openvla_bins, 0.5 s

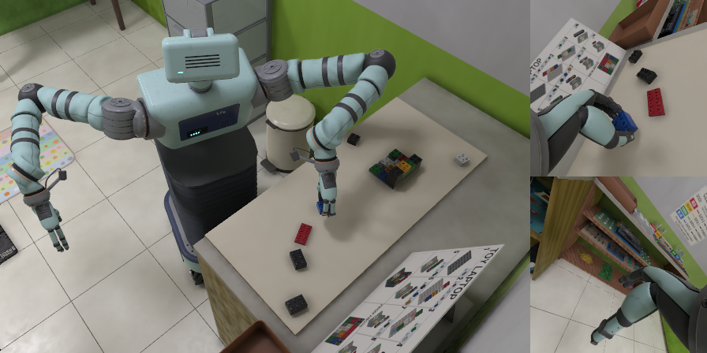R -577 161 1216, 0 60 80, 41 73 -55, 81, tips 13 -10 103, 18 89 104, 3 90 105. L 161 82 1177, -1 60 80, -25 -78 58, 26, tips 13 -20 104, 19 -59 105, 5 -59 105. Base. Camera 1892, 0 -60 -80

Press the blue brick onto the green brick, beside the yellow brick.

128 128 128 128 128 128 255 128 128 128 128 128 128 128 128 128 210 90 140 129 112 106 35 128 128 128 128 128 128 128 128 128 128 128 128
